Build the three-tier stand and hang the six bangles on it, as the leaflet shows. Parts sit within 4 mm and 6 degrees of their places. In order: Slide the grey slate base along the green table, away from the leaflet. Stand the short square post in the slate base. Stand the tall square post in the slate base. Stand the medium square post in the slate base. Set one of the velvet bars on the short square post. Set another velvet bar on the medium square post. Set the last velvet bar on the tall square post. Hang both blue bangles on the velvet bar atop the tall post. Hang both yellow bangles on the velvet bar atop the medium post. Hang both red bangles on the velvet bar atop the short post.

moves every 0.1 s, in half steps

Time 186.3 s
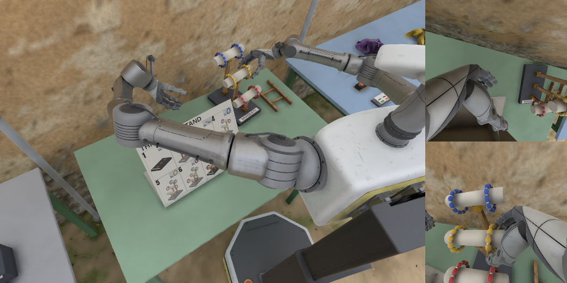C556 R545708493446569452442511581063t512511634i525594635m506586635r489585631e660662444 L470705445594535499534409475091t510503634i524396635m506395635r489395632e448638355

Rt500511500i499489500
Rt500511499i499487499
Rt500510499i499490500m500499500
Rt500503500i500497500
Rt500501500i500501500m500501500
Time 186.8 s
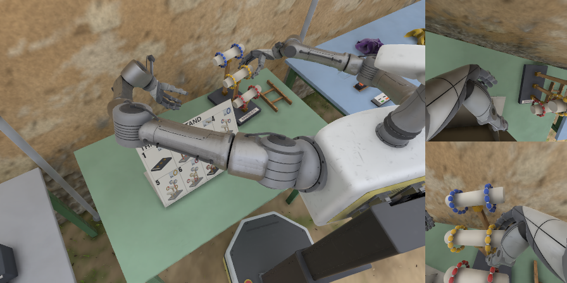C556 R545708492446569452442511581064t512510634i525594635m506587635r489585631e660663444 L470705445594535499534409475091t510503634i524396635m506395635r489395632e448638355

Rt500499500i500501500r500501500
Ri500501500m500502500r500502500
Rt500499500i500501500m500502500
Rt500497500i500503500m500504500r500504500
Rt499494500i500507500m500509500r500509500
Rt499492500i500509500m500513500r500515500
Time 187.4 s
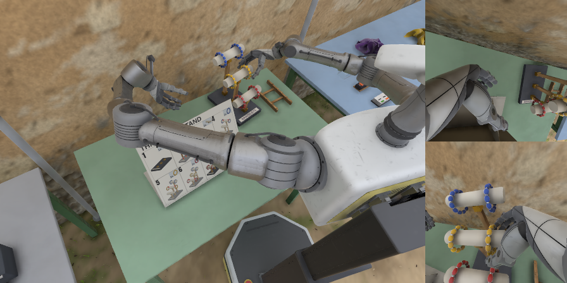C556 R545708492446569452442511581074t511505634i525599635m506592635r489591631e660662444 L470705445594535499534409475091t510503634i524396635m506395635r489395632e448638355

Rt499492500i499508500m500512500r500514500
Ri499504500r500509500
Ri499500500
Ri500498500
hold
R504496498
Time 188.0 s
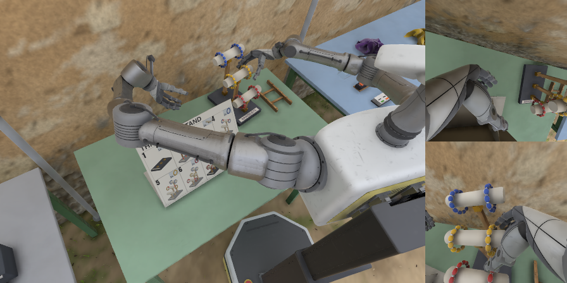C556 R545708492446569452442511581091t510497634i525605635m506604635r489605631e660662444 L470705445594535499534409475091t510503634i524396635m506395635r489395632e448638355

R506494499
R508490503
R514482507
R521474512
R528462518
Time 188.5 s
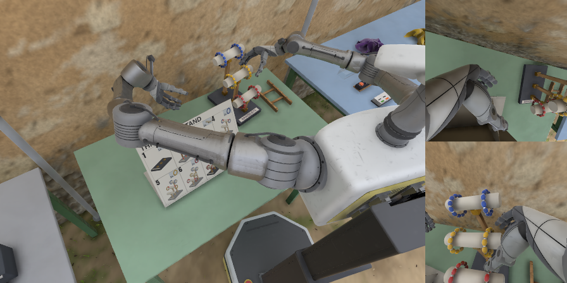C556 R548704495446569452442511581091t510497634i525605635m506604635r489605631e661661444 L470705445594535499534409475091t510503634i524396635m506395635r489395632e448638355

R536452521
R545442521
R552436518
R556428516
R557428513e531458505
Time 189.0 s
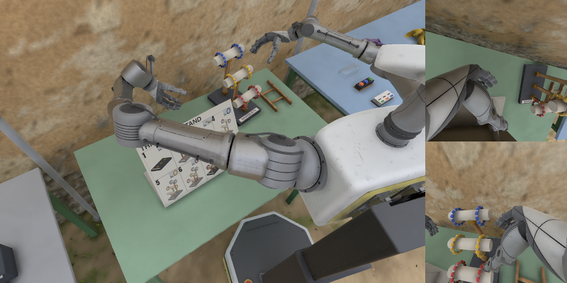C556 R561687501446570452442510581091t510497634i525605635m506604635r489605631e670653445 L470705445594535499534409475091t510503634i524396635m506395635r489395632e448639355

R552424511
R546422509
R544424508
R542426509
R537438509
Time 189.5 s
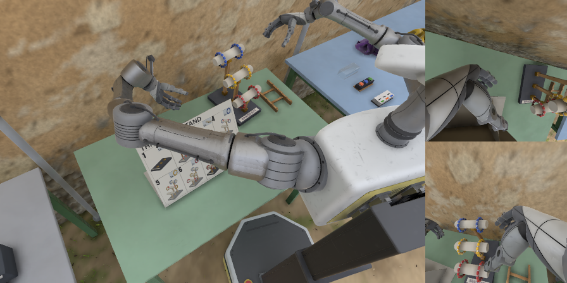C556 R572668504446570452442510581091t510497634i525605635m506604635r489605631e678642446 L470705444594535499534409475091t510503634i524396635m506395635r489395632e448639355

R533450509
R522466505
R517480503
R509490500
hold
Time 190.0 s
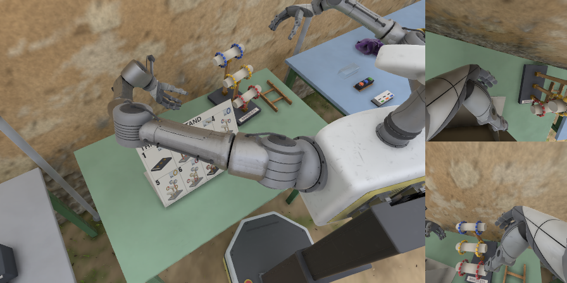C556 R576662505446569452442511581091t510497634i525605635m506604635r489605631e680638445 L470705445594535499534409475091t510503634i524396635m506395635r489395632e448639355

hold
hold
hold
hold
hold
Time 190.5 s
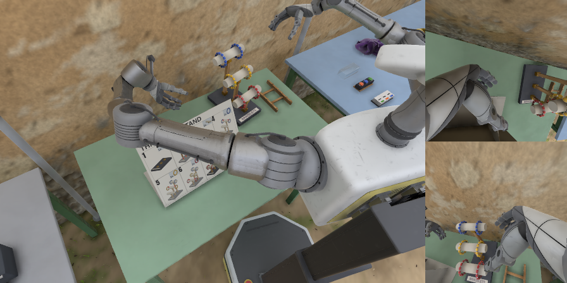C556 R576662505446569452442511581091t510497634i525605635m506604635r489605631e680638445 L470705445594535499534409475091t510503634i524396635m506395635r489395632e448639355

hold
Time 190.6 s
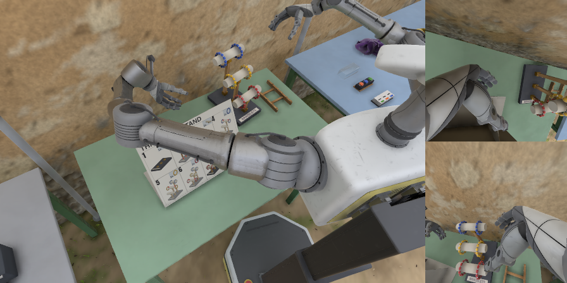C556 R576662505446569452442511581091t510497634i525605635m506604635r489605631e680638445 L470705445594535499534409475091t510503634i524396635m506395635r489395632e448639355

hold
hold
R504498498
done
